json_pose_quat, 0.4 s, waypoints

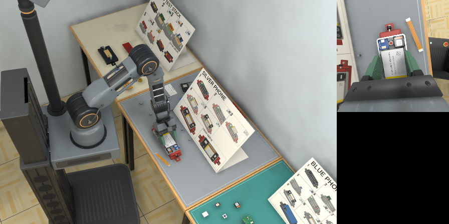R 429 -6 51, 15 -54 -83, -96 -27 0, 55. Base. Camera 101 -931 1560, 19 57 -80, 97 -25 6
{"arm": {"position": [0.429, -0.006, 0.051], "rotation": [0.180, 0.761, -0.578, 0.233], "gripper": 0.055}, "base": [0.000, 0.000, 0.000]}

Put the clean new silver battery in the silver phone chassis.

{"arm": {"position": [0.429, -0.006, 0.048], "gripper": 0.043}}
